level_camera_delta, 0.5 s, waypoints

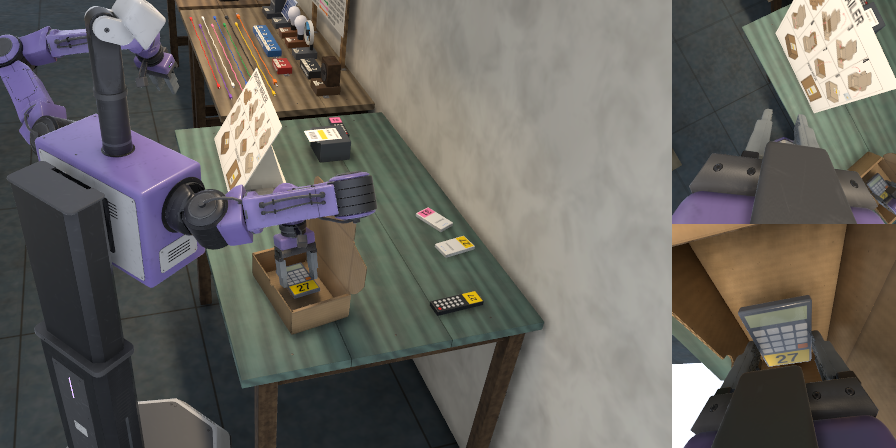R -16 1165 1355, 15 95 -28, 88 0 47, 74. L -406 845 1761, 16 87 47, 94 2 -35, 34. Base. Camera 1229, 4 59 81, 100 -7 0

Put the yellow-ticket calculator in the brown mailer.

R506542502501499500492 L501500499499499500500 B500500499
